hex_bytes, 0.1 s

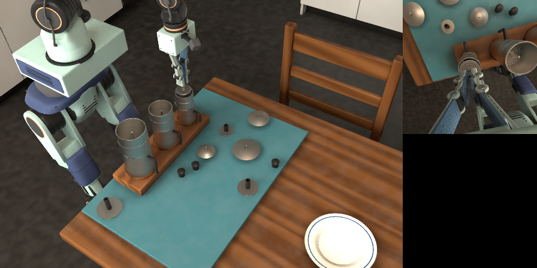R -114 877 1032, 0 100 0, -58 -1 -82, 5. Base. Camera 1090, -5 74 68, 100 7 0

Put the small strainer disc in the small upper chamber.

8017FC86D800800800FFF800800800
